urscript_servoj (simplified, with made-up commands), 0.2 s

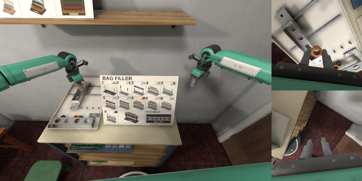R joints 89 61 -93 92 -91 86 -1, 616 -418 158, 1 0 -100, 53 -85 0, 27. L joints 91 43 -102 78 -87 79 -16, 691 318 113, -1 0 -100, -78 -63 1, 32. Torso joints 656. Base. Camera 136 -7 628, 69 -6 -72, -8 -100 0
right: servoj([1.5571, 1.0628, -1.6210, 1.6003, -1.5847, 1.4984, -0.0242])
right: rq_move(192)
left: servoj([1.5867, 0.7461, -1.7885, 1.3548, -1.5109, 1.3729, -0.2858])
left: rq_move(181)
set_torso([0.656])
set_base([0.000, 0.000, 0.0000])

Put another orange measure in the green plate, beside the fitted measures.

right: servoj([1.5574, 1.0632, -1.6207, 1.6013, -1.5845, 1.4985, -0.0239])
left: servoj([1.6036, 0.6417, -1.7664, 1.3010, -1.4984, 1.4060, -0.2358])
left: rq_move(204)
set_base([0.000, 0.000, 0.0001])
